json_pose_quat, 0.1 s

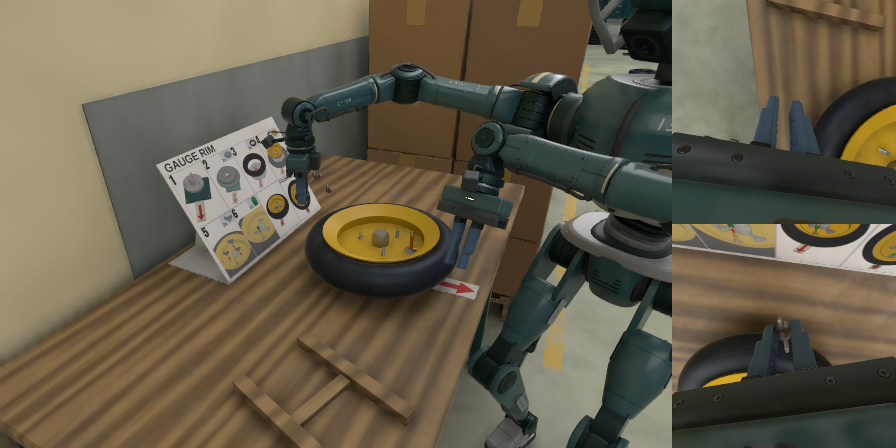R 501 -526 133, 1 -1 -100, -69 -72 0, 16. L 461 -82 164, 45 11 -89, 15 -99 -5, 14. Base. Camera 994 313 584, -51 -72 -48, -81 59 -2
{"right": {"position": [0.501, -0.526, 0.133], "rotation": [0.003, 0.928, -0.373, 0.007], "gripper": 0.016}, "left": {"position": [0.461, -0.082, 0.164], "rotation": [0.041, -0.969, -0.066, -0.236], "gripper": 0.014}, "base": [0.000, 0.000, 0.000]}

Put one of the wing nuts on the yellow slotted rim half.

{"right": {"position": [0.489, -0.492, 0.158], "rotation": [0.003, 0.936, -0.353, 0.007], "gripper": 0.000}}
